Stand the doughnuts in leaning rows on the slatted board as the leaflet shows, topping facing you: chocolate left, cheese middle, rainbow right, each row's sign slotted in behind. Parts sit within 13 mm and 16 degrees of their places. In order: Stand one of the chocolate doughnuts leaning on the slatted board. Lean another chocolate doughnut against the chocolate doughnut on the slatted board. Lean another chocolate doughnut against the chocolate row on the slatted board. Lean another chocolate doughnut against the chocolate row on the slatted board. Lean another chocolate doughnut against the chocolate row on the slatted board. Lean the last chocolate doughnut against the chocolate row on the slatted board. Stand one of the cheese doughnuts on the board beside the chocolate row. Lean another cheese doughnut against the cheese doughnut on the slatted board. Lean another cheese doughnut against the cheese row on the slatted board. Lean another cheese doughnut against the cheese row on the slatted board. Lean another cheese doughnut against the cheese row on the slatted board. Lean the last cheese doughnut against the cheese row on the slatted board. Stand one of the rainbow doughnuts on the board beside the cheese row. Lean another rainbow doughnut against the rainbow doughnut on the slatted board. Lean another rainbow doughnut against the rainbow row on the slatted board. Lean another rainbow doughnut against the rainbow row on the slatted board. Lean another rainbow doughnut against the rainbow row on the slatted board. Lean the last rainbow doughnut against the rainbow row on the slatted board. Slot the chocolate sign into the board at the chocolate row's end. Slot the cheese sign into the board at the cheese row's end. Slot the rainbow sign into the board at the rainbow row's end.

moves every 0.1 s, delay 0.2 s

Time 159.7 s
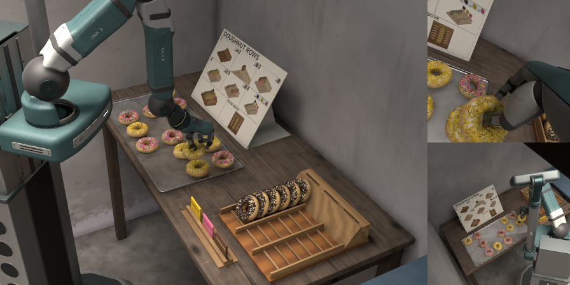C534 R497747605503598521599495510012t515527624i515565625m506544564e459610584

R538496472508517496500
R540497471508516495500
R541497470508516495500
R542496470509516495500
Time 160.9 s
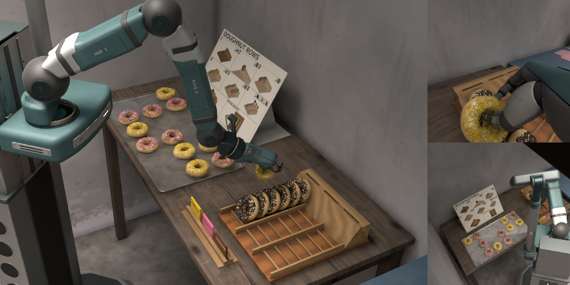C534 R553741569545577544580487441011t515528624i515564625m506544564e472624562

R543504469510511493500
R541510471509510493500
R537518473508508493500
R531525477507507494500
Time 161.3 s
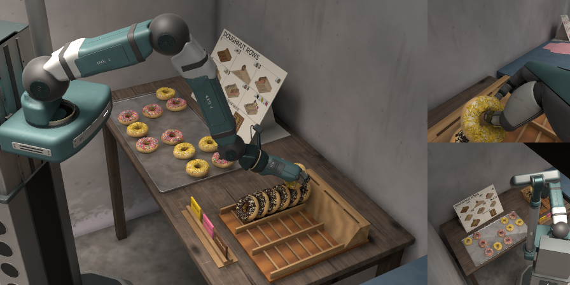C534 R569743559558568546570489429011t515528624i515564625m506544564e477635556

R524528481505506495500
R517524486504504496500
R510517492
hold
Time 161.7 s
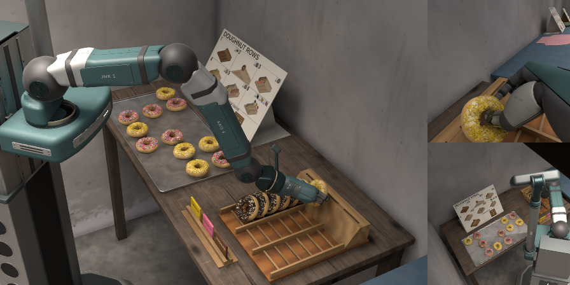C534 R580752552566559546563490423011t515528624i515564625m506544564e480651553

R500502498
hold
hold
hold
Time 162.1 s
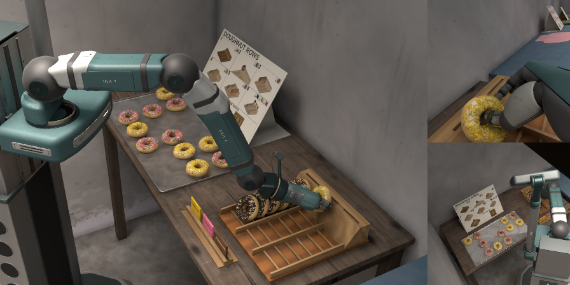C534 R581754551567559546562490423011t515528624i515564625m506544564e481654552

hold
hold
R501500500
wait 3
R498506499
R497512499501501500500
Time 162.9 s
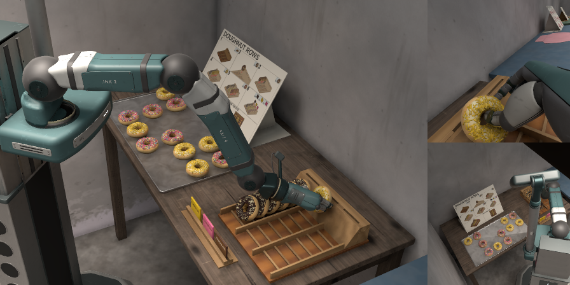C534 R581755551567559546562490423011t515528624i515564625m506544564e481654552

R497515498
R498515498
R499513499
R499512499
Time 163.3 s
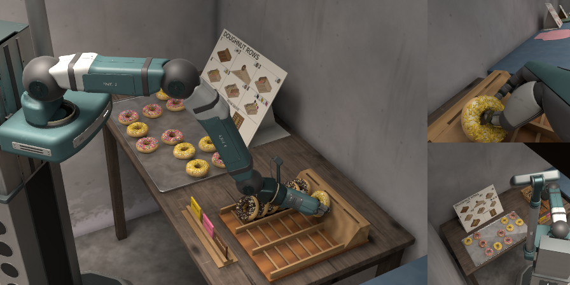C534 R580761550567558546562491422011t515528624i515564625m506544564e481659552

R499507499
hold
R500500500
hold
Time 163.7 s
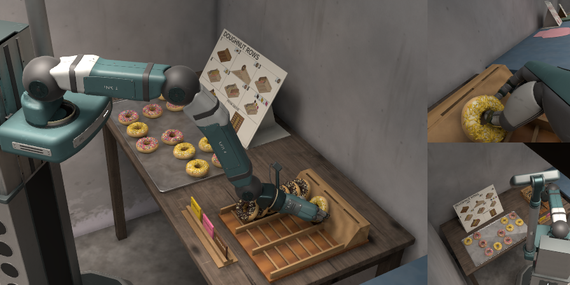C534 R580763550567558546562491422011t515528624i515564625m506544564e481662552

Rt501505499i500496499
Rt500502500i500498500
Rt500499500i500501500
Rt500497500i500503500
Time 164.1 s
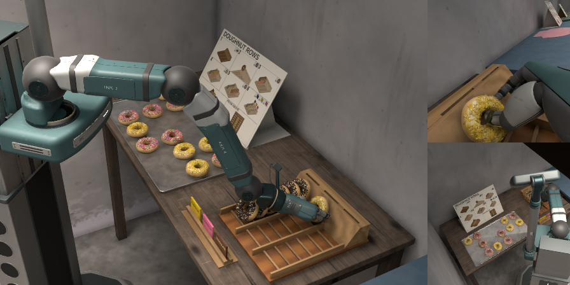C534 R580763550567558546562491422011t515528624i515564625m506544564e481662552

Rt500495500i500504500
hold
Ri500503500m500500502
Ri500502500m500499506
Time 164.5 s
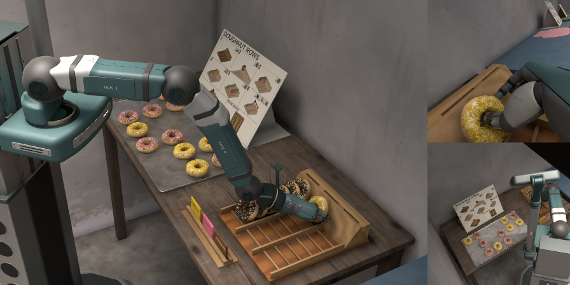C534 R580763550567558546562491422018t515524624i515569625m506544564e481662552

Ri500502500m500500506
Rt500499500m500500503
R499499499i500501500m500500502
R492494496500501500500m500500502
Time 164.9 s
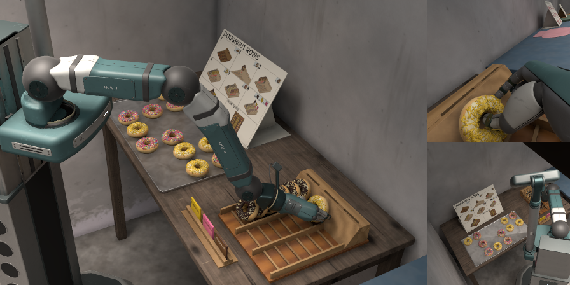C534 R580763550567558546562491422019t515523624i515571625m506544570e481662552

R484486494
R478475498499500501500m500500502
R476466505497498502500m500500502
R472465517496496503500m500500502
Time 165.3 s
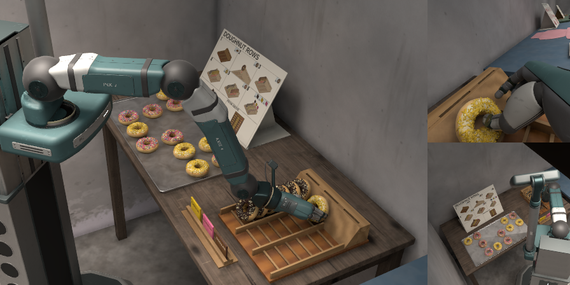C534 R575758548567559545561490421020t515522624i515572625m506544571e481654551

R468470528495493504500m500500502
R465481536493491505500
R463490539492489506500
R461497541492488506500
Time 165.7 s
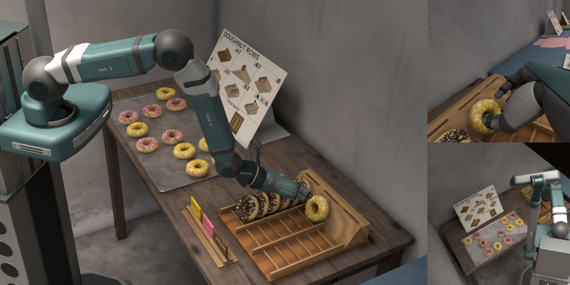C534 R561746557560566545568488428020t515522624i515572625m506543574e477636555

R460500542492488505500
R460502542492487505500
R460503542492487505500
R460503541492486505500
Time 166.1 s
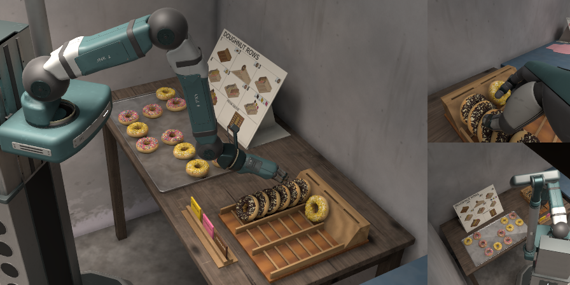C534 R545746573548575546580485441020t515522624i515572625m506543574e474627563

R460502541492486504500
R460502542492485504500
R460502542492484504500
R460502542492484504500
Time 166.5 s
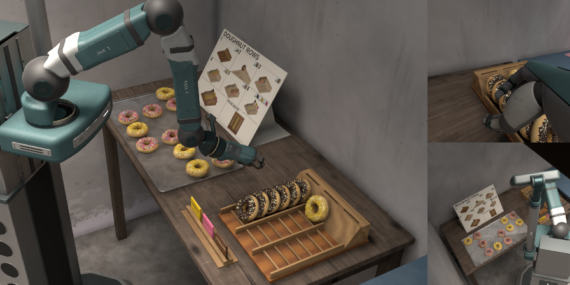C534 R528747588534583545590485460020t515522624i515572625m506543574e470622572

R460502542492483503500
R460503541492483503500
R461502540492483503500
R462502540492482502500
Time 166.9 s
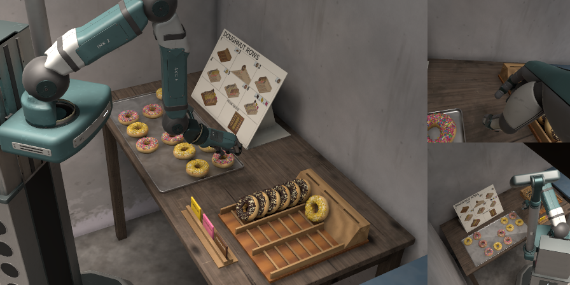C534 R509748606518590540598486487020t515522624i515572625m506543574e466619582

R462502539493482502500
R462502538493482502500
R464502537493482501500
R464502537493482501500
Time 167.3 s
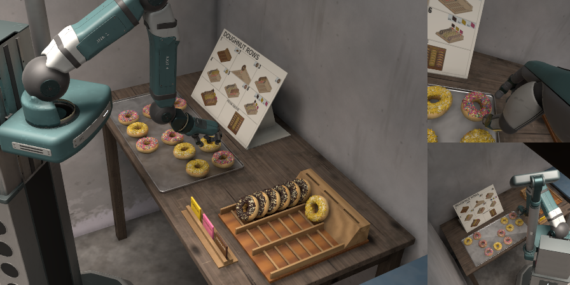C534 R493749621507594533598488514020t515522624i515572625m506543574e460616593

R464502536493482501500
R465501535494482501500
R465502535494482500500
R465502535494482500500
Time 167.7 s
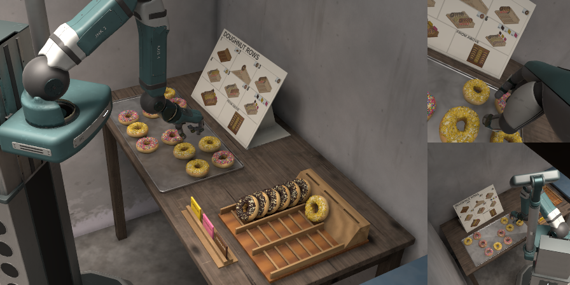C534 R479750634499597524591491540020t515522624i515572625m506543574e452615603

R465502535494482500500
R465501534494482500500
R465501533494482499500
R465502533494482499500
